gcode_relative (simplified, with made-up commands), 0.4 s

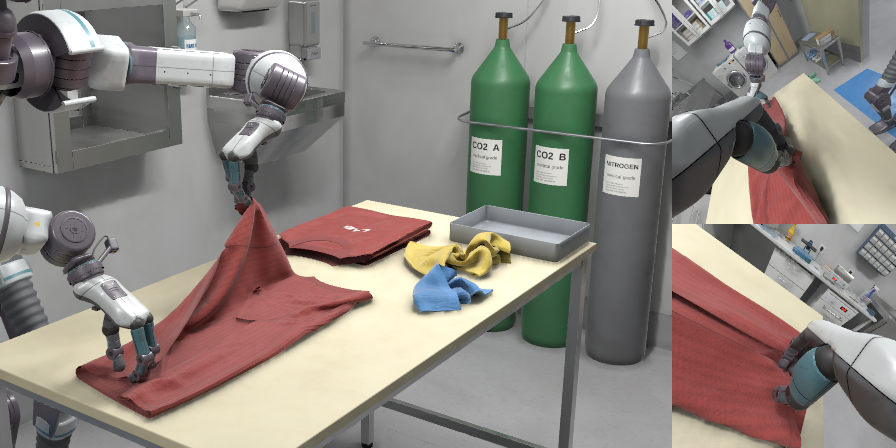R 706 -211 24, 1 0 -100, 100 0 1, 34, tips 21 31 153, 30 85 154, 6 85 155. L 592 230 222, 0 0 -100, 1 100 0, 0, tips 20 -49 153, 32 -60 154, 6 -63 154. Base. Camera 1918 -1256 764, -56 77 -29, 81 59 0

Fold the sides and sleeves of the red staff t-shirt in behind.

T1 G91 G1 X-1.7 Y0.3 Z-1.0 A0.2 B1.0 C-0.3 S24.0
T1 M100 (thumb) 0.3 6.6 0.5
T1 M100 (index) -0.5 -4.5 -0.6
T1 M100 (middle) 0.0 -5.4 -0.1
T2 G91 G1 X0.0 Y0.0 Z0.0 A0.0 B0.0 C0.0 S0.4
